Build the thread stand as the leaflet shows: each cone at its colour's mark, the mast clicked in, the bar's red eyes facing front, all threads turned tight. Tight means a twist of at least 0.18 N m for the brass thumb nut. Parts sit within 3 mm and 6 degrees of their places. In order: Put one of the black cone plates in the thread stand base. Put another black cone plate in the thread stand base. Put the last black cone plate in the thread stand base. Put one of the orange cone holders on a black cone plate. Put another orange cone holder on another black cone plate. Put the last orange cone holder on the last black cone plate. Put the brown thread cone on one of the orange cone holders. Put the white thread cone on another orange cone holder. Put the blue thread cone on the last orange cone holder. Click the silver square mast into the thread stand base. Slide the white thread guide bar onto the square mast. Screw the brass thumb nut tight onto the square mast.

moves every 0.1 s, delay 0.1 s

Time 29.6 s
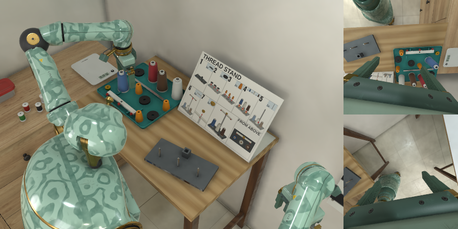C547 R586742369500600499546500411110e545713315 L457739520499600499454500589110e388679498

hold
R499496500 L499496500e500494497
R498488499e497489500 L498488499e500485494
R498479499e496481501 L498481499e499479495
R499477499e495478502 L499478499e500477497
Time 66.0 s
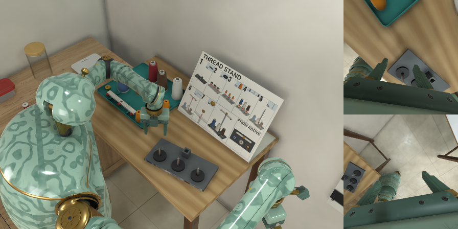C547 R560732365499600499528500404110e508702321 L483790498500600498599499485068e429744546

L486498550500517500500
L486499550500518500500
L487499550501518500478
L487498550501517500500
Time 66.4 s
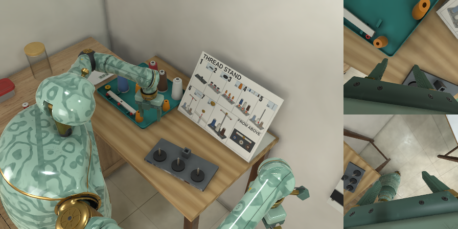C547 R560732365499600499528500404110e508702321 L478789520500600498591499459057e412738551

L486498550501517499500
L486499550501518499500
L486499550501518500500
L487498549500517500500
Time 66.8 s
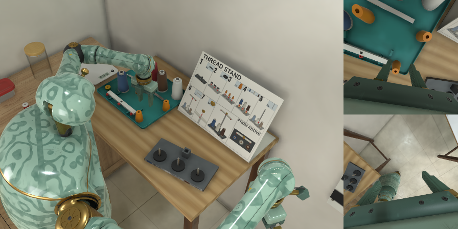C547 R560732365500600499528500404110e508702321 L472789542500600498578499437046e400731551

L487498549500518499500
L486498550501518499500
L486499548501517500500
L487500544501516500500
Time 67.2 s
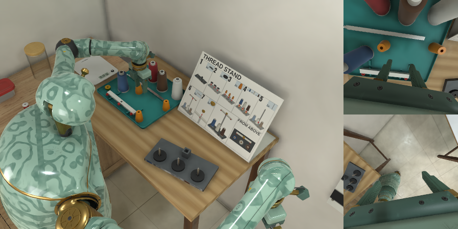C547 R560732365500600499528500404110e508702321 L466788563500600498558498419046e395727551

L490502536501513500500
L494506523501508500500
L497510509501504500500
L499508502
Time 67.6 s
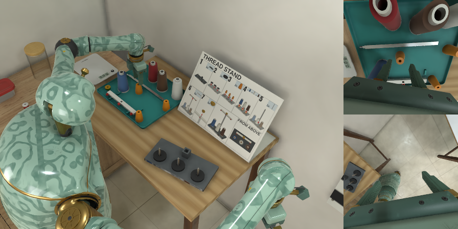C547 R560732365500600499528500404110e508702321 L463790574500600498547498412046e395727551

hold
hold
hold
L500508498
L499516498501500500500
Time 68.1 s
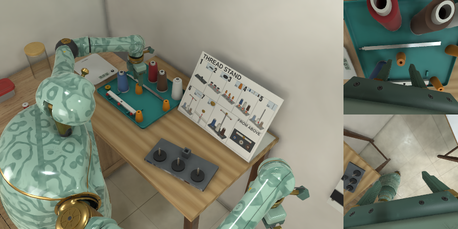C547 R560732365499600499528500404110e508702321 L463792574500600499547499412046e395727551

L499521498
L499520499
L500515500
L500510500
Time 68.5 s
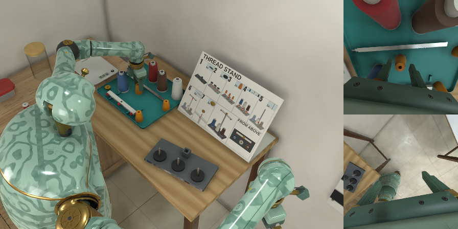C547 R560732365499600499528500404110e508702321 L463801574500600500547500412046e396730551

hold
L499501500
hold
L500500500500501500460
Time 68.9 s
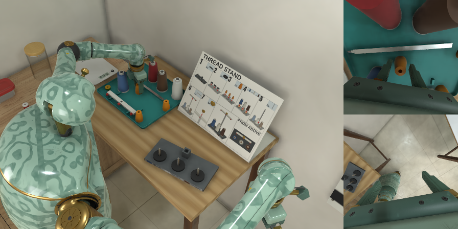C547 R560732365500600499528500404110e508702321 L463803574500600500547499412046e396730551

L500499499500501500460
L500499499500500500460
L499499500500500500490
L499499500500500500490
L500500500500500500490
L500500500
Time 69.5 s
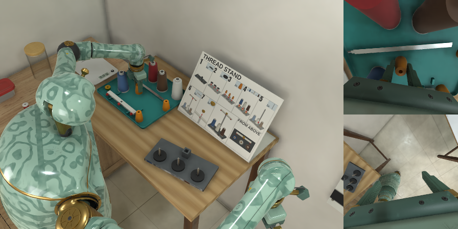C547 R560732365499600499528500404110e508702321 L463803573500600499546499411031e396731551

hold
hold
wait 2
L501491497
L504483492
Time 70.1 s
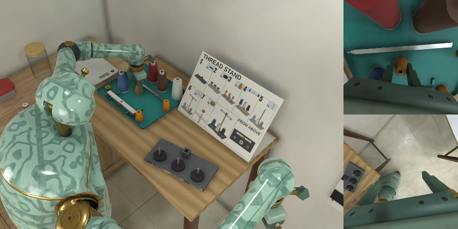C547 R560732365499600499528499404110e508702321 L463803573500600499546499411031e396730551

L511483478
L518489464
L523492456
L524493453
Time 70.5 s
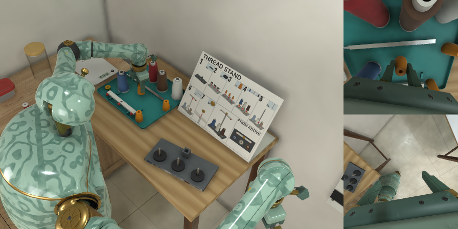C547 R560732365500600499528499404110e508702321 L469796562500600500546500411031e399732551

L524493453
L524494453
L524494453
L524494453
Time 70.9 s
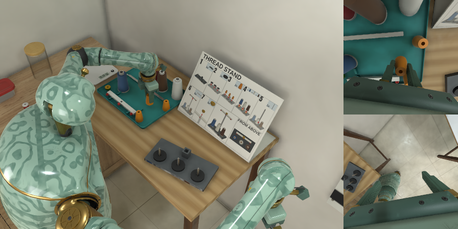C547 R560732365500600499528499404110e508702321 L480794541500600500546500411031e409739550

L524493453
L524493453499499500500
L524493452
L524493453
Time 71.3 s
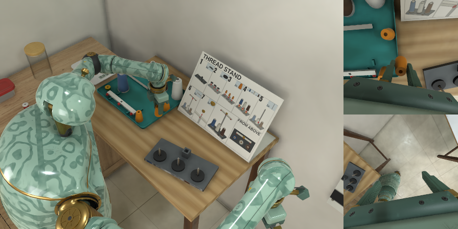C547 R560732365500600499528499404110e508702321 L490791521500600499547500412031e426744547

L524493453
L523494453
L523494453
L524493453
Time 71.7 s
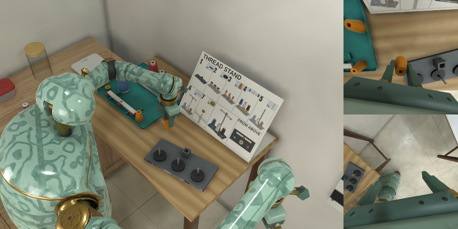C547 R560732365500600499528499404110e508702321 L501788500500600499547500412031e444746539

L524492453
L523493453
L523493454
L524493453
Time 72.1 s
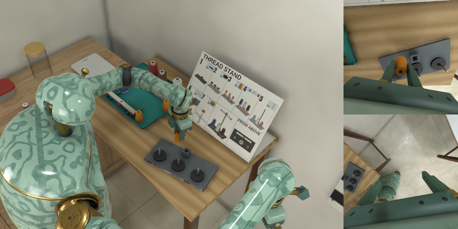C547 R560732365500600499528499404110e508702321 L510786482499600499547500412031e458744530

L524493453
L523493454
L521494458
L518495464
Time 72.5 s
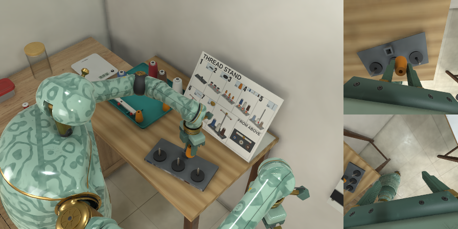C547 R560732365500600499528499404110e508702321 L522782459499600499547500412031e475740510

L511501476
L506506488
L502506496
L500502499
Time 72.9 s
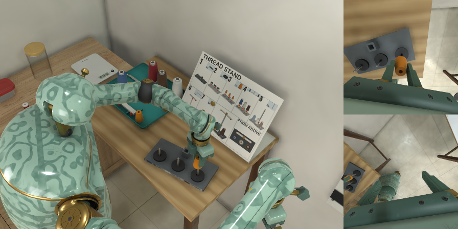C547 R560732365499600499528499404110e508702321 L527783450499600499547499412031e478741503

hold
hold
L500504500
L500508500501500500500
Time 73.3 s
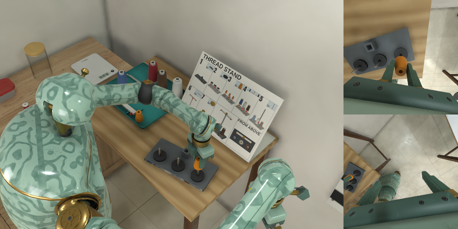C547 R560732365499600499528500404110e508702321 L527784450500600499547499412031e478741503

L500511500e498511497
L499513500
L499517500
L500520500
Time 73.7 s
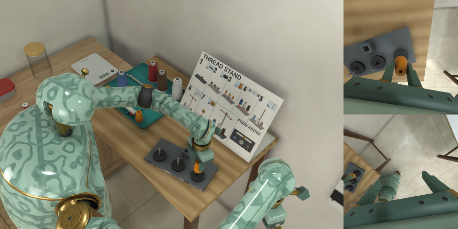C547 R560732365499600499528500404110e508702321 L527791450500600500547500412031e477746501

L499519500
L499514500
L499509500
L500506500
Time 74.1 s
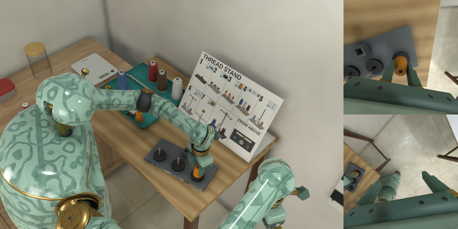C547 R560732365499600499528500404110e508702321 L527797450500600499547500412031e476751500

L500503500
L499501500
hold
hold
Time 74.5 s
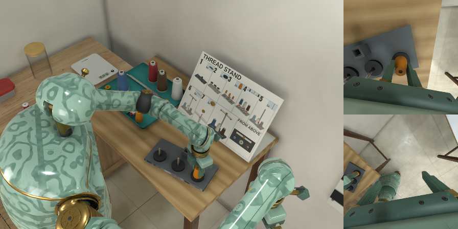C547 R560732365499600499528500404110e508702321 L527798450500600500547500412031e475751500

L500500500500500500515
hold
hold
L499499500
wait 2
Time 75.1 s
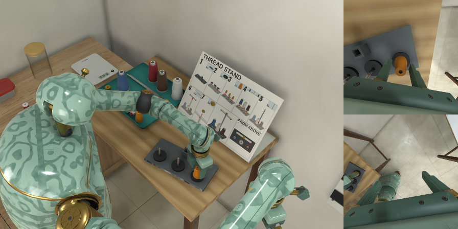C547 R560732365499600499528500404110e508702321 L527798450500600500547500412046e475751500

hold
L500491500
L499481501
L495471505500502500500
L491467511500503500500
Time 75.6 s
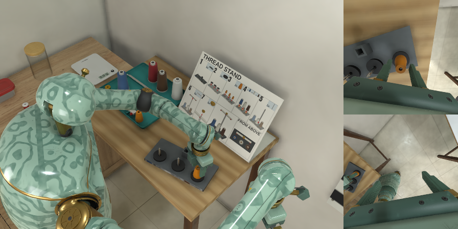C547 R560732364499600499528500404110e508702321 L527793450500600500546500411046e476746503

L482475523500505500500
L474487533500508501500
L469497538500510501500
L468501540500511501500e470508539
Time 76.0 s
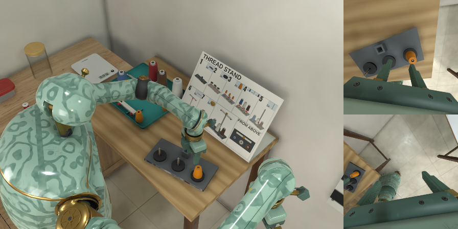C547 R560732365499600499528500404110e508702321 L518784461501600500538500407046e469743517

L468502540500511501500
L468502540500510501500
L468503540500510501500
L468503540500510501500
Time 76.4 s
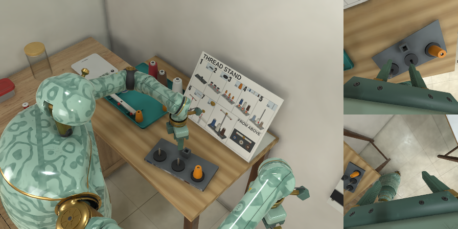C547 R560732365499600499528500404110e508702321 L506785477501600500524499403046e458745529

L468503540500510501500
L468503540500510501500
L468502540500510501500e454501521
L468502540500511501500
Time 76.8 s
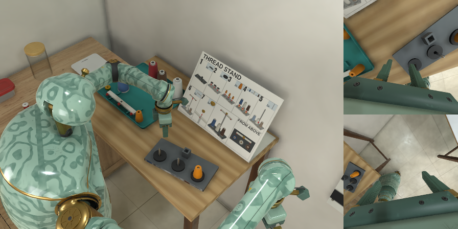C547 R560732365499600499528500404110e508702321 L491786496501600499508499400046e434746544

L468503540500511501500
L468503540500510501500
L469502539501510500500
L470502539501510500500
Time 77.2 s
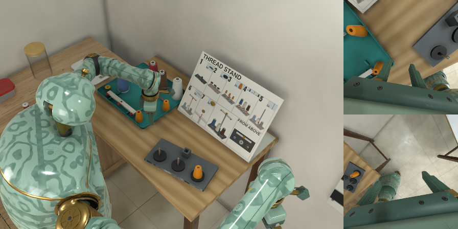C547 R560732365499600499528500404110e508702321 L477787514500600499491499400046e412741550

L473503535500508500500
L477504529500507500500
L485508518
L493511508500502500500
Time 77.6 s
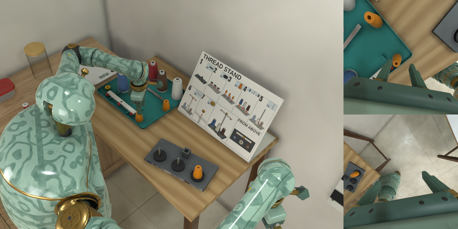C547 R560732365499600499528500404110e508702321 L467789527501600499480499402046e397731551

L498507502
hold
L500500500
hold
L499501500
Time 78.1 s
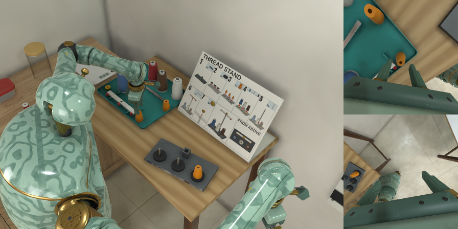C547 R560732365500600499528500404110e508702321 L466792528501600499479499402046e397731551

L498508499501500501500
L497517499
L498521500
L499521500
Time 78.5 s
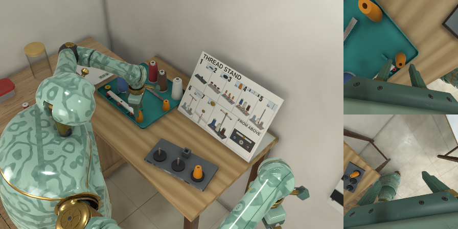C547 R560732365499600499528500404110e508702321 L465797528500600500479500402046e397732551

L499517499
L500511500501500500500
L500505500
hold
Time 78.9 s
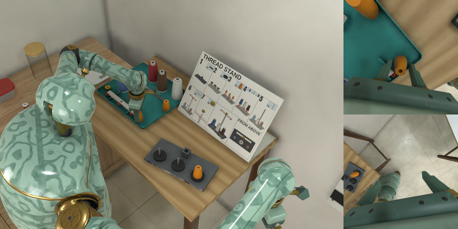C547 R560732365499600499528500404110e508702321 L465803528499600500479500402046e398735551

hold
L500499500500500500460
L500499500500500500460
L499499500500500500468
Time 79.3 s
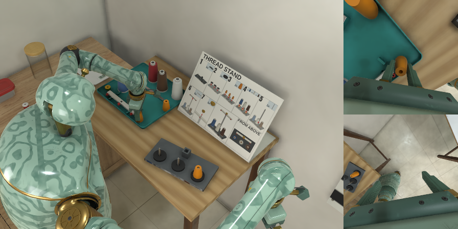C547 R560732365499600499528500404110e508702321 L465803528499600500479500402031e398736551

hold
hold
L500500500
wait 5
L500491500
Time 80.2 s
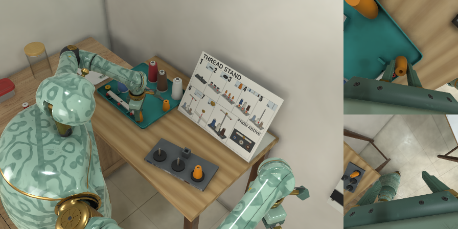C547 R560732365499600499528500404110e508702321 L465803528499600500479500402031e398735551

L501482498
L506475490
L512473480
L519480469499500500500
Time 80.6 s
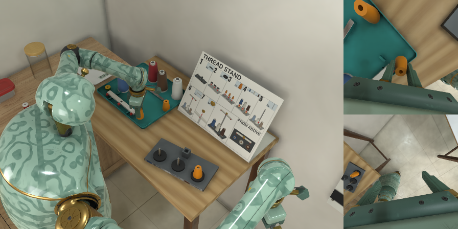C547 R560732365500600499528499404110e508702321 L468794524500600501479501402031e401736551

L524489462
L526493459
L527492459
L526492459
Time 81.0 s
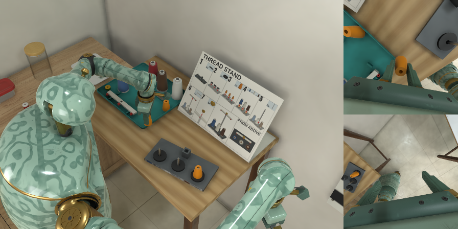C547 R560732365500600499528499404110e508702321 L479789507500600500479500402031e420746547

L525492459
L526492459
L526492459
L526492459
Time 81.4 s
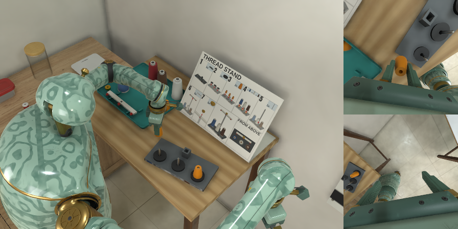C547 R560732365500600499528499404110e508702321 L491786489499600500479500402031e442748540

L526492459
L525492459
L524493460
L522493464
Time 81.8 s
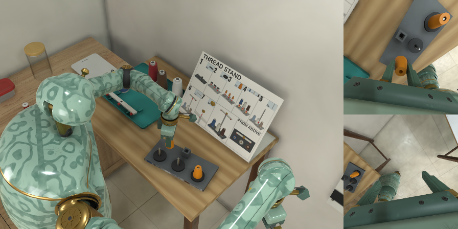C547 R560732365500600499528499404110e508702321 L502783471499600500479500402031e460745527

L519495471499500499500e522501475
L512501481
L505507491
L501505497
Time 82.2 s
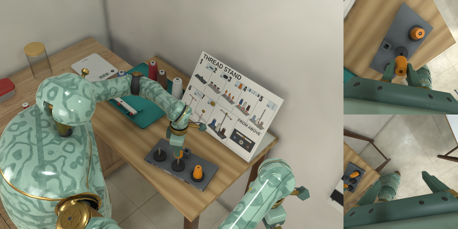C547 R561732364499600499528500404110e508702321 L508783463499600500479500402031e467745520

L500502499
hold
hold
L499504502
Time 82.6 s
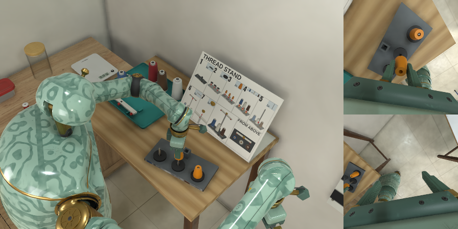C547 R560732365499600499528500404110e508702321 L508784462500600499479499402031e467747519

L498508502
L499511502
L499513501
L499517500
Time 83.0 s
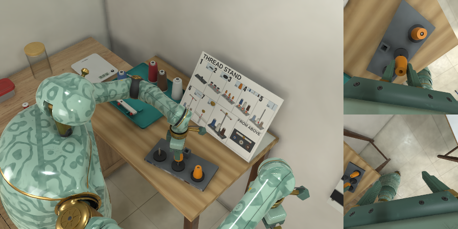C547 R560732365499600499528500404110e508702321 L508789463500600499479499402031e465750519

L499521501500500500500
L500520501
L499515501
L499510501
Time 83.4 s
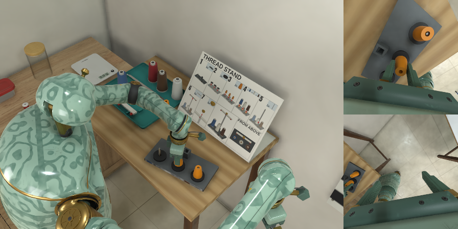C547 R560732364499600499528500404110e508702321 L508797462500600499479498402031e463757518

L499507501
L499504501
hold
hold
L499500501500500500515
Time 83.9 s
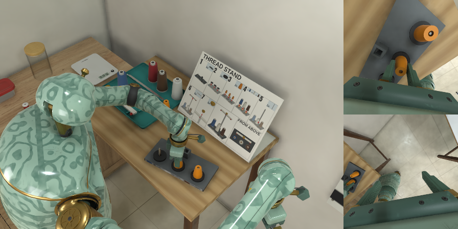C547 R560732364499600499528500404110e508702321 L508799462500600499479499402031e462758517

hold
hold
hold
hold
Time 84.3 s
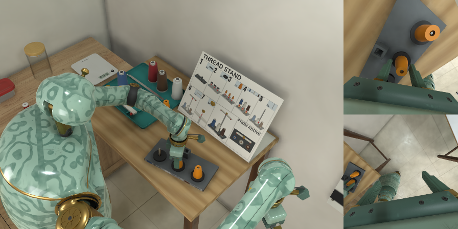C547 R560732365499600499528500404110e508702321 L508799463500600499479499402046e462758517

L500500500
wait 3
L499490500e503496500
L499479501
L499469508500499500500
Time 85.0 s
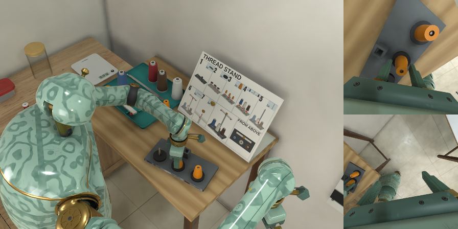C547 R560732365499600499528500404110e508702321 L508796463500600499479499402046e463756518

L497466518500498501500
L495476533500496500500
L493490546500495500500
L492498552500494501500
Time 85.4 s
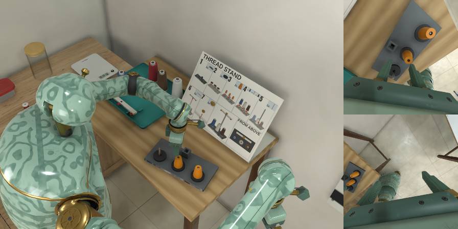C547 R560732364499600499528500404110e508702321 L506785473500600499483499401046e458747528

L492502552500493501500e468502525
L492502552501493500500e468503521
L492502552501494500500
L492503552501494500500
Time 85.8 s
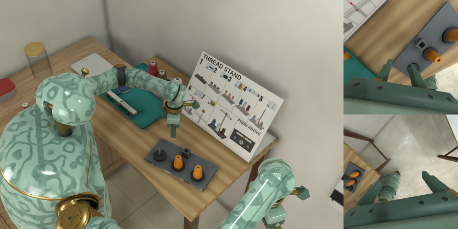C547 R560732365499600499528500404110e508702321 L503785496500600499493499400046e444748538

L492503552501494500500
L492502552500494500500
L492502551500493500500
L492502552501493500500
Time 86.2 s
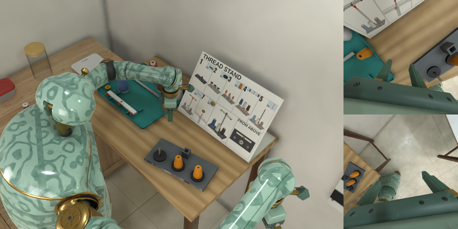C547 R560732365499600499528500404110e508702321 L500787516500600499501499400046e434747543

L492502550501494500500
L493503546501495500500
L494505539501495500500
L496509525
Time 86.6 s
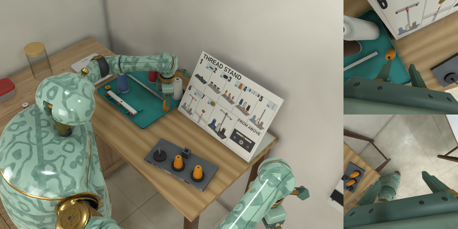C547 R560732365500600499528500404110e508702321 L497788541500600499511499401046e425745547

L498511510e497509498
L499507502501499500500
hold
L500500500
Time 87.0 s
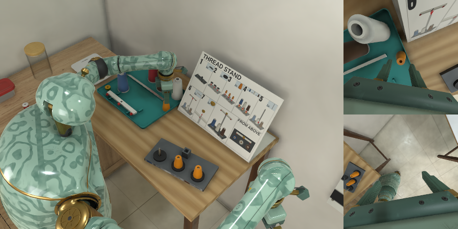C547 R560732365499600499528500404110e508702321 L496792545499600500514500401046e424747546

hold
L500501500
L500508500499501499500
L500516499
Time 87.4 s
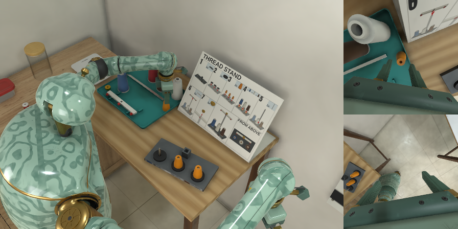C547 R560732365499600499528500404110e508702321 L496792545500600500514500401046e424748546

L499521499
L499521500
L500516500
L500510500
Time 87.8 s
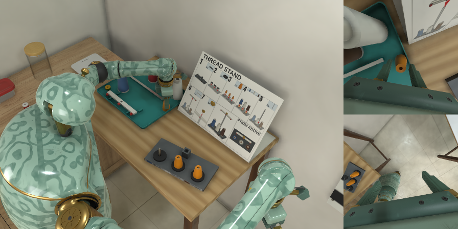C547 R560732365499600499528500404110e508702321 L496802545500600499513499401046e424752544

L499505500
hold
hold
L500499500500500499460
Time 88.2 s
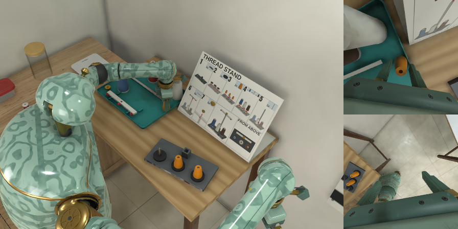C547 R560732365500600499528500404110e508702321 L496803545500600499513499401046e423753544

L500499500500500500460
L499500500500500500468
hold
hold
